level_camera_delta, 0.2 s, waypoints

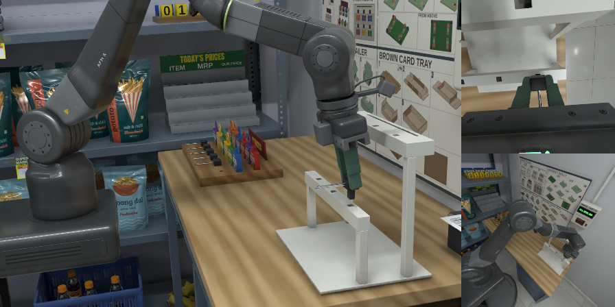R 194 319 943, 17 98 4, 21 0 -98, 23. Base. Camera 504, -1 27 96, 100 6 0

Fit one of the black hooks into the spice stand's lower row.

R500500500500500500477 B500500500
